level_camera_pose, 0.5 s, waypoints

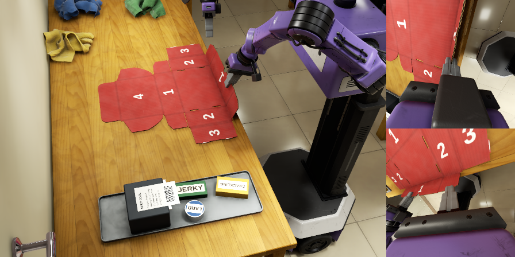R 63 926 1382, 5 91 -40, 2 40 92, 0. L 128 969 1136, -37 92 9, 91 35 21, 3. Base. Camera 1028, 0 73 69, 100 0 0
R516731595505591460502540592000 L532742534463592509591535521003 B500500500

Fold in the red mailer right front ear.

R511741588499596474478526594000 L532742534463593509592534521000 B500500499
